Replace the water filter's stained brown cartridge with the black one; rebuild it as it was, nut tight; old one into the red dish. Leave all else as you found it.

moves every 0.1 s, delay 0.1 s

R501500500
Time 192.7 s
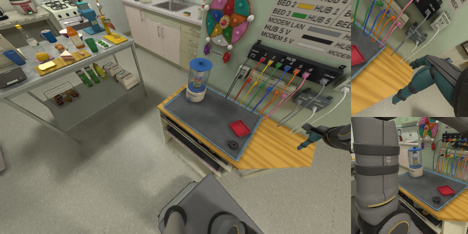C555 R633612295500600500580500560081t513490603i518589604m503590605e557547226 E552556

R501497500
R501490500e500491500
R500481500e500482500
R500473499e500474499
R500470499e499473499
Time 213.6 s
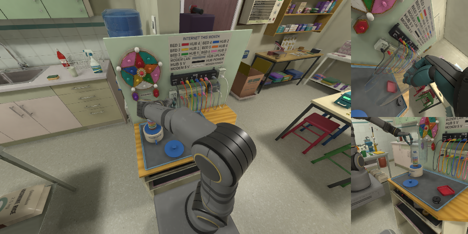C544 R500608373523592531555461574000t511533605i516544605m503546605e524551278 E482544

R534553522501511500500
R528555523501510500500e462514524
R523558522500508500500e458520527
R516559518501505500500
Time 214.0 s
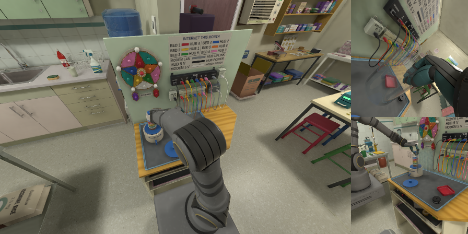C544 R511628380527592528564462566000t511533605i516544605m503546605e514554285 E482544

R511558513501503500500
R506550507
R502540503
R501527501t506521491m501493497
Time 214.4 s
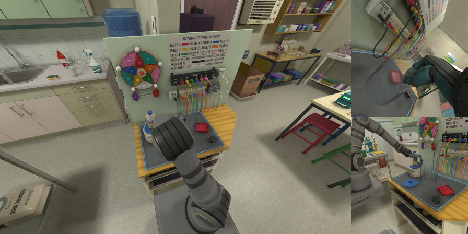C544 R515649384528592527567462564000t511533605i516544605m503546605e500564296 E482544

R500518500
R500511500
R500509500t504516494i500492497m500494497
R501506500t501506498i500497499m500498499
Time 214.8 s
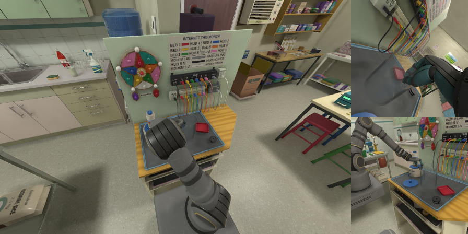C544 R515655384527592527567462564000t512533605i516545605m503546605e497567298 E482544

Rt500499500i500501500m500501500
R501501500t500499500m500502500
Rt500499500i500502500m500502500
Rt500498500i500503500m500503500
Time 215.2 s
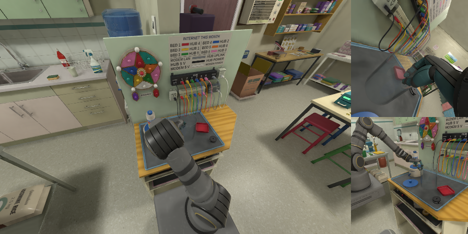C544 R515656384528592527567461564004t511531605i517546605m503548605e496568298 E482544

R500499500t501494500i500506500m500505500
R500496501t501491499i500509500m500508500
R500490501i501507500m500506500
R501481501t501496500
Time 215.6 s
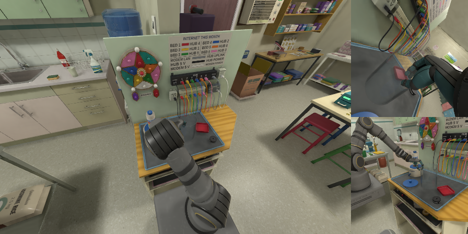C544 R515655384528592527567461564019t512524604i517554605m503555605e496567298 E482544

R501473500
R501468500
R501468500
R501474500
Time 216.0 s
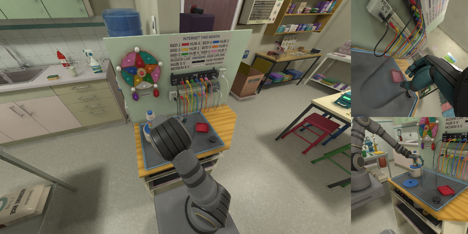C544 R515645384528592527566461564021t513522605i518556605m503556605e502562294 E482544

R501483500
hold
R500497501
hold
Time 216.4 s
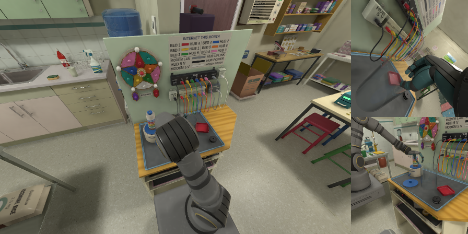C544 R515641384528592527567461564021t513522605i518556605m503556605e504560293 E482544

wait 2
Rt500499500i500502501
Rt500493501i500510502m500493495
Rt500481501i498522501m501484481
Rt500473499i496528498m502483468
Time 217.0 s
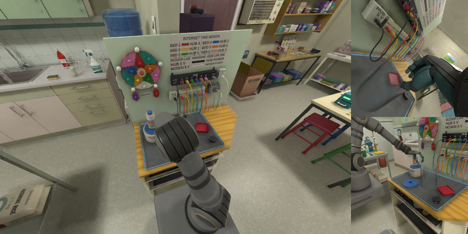C544 R515641384528592527567461564026t513518605i518562607m503552602e504560293 E482544

Rt500475498i496523497m502488468
Rt500484497m501496479
Rt500492498m500500489
Rm500500495
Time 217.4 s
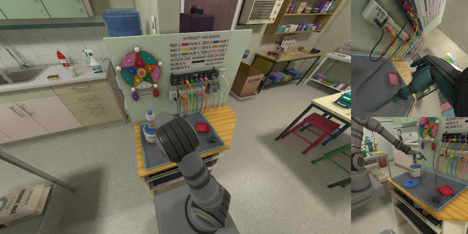C544 R515641384528592527567461564059t513491604i513589604m505536566e504560293 E482544

Rm500500497
hold
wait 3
R501498500t500509501i499491501
R500494501499500500500t500515501i499485501
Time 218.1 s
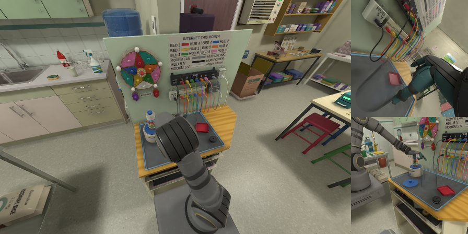C544 R515640384528592527567461564058t513491604i513587604m505537562e504560293 E482544

R494483502498499501500t500515501i500485501
R485473504496499503500t500512500i500488500
R469467508493498506500t500506500i500494500
R456468511491497509500i500499500
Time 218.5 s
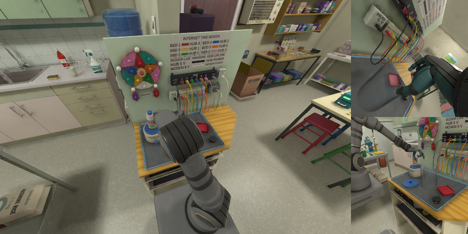C544 R512634385526593525567464565034t513507605i513570605m505537562e506559292 E482544

R445473513489496511500t500507500i500494500m500500499
R441478514488496511500t500501500i500498500m500500501
R439483514488496511500t500503500i500495500m500500501
R438486514488496511500t500499500i500501500
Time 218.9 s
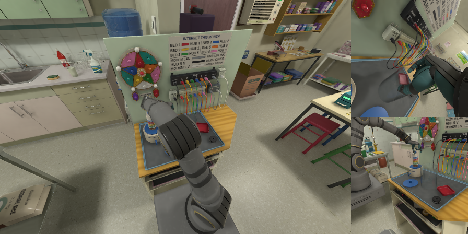C544 R493625389513598513567481571028t513511605i513567605m505536562e505560294 E482544

R438490514489496510500
R440492514491497508500
R449497512495498506500
R461500509i500501500
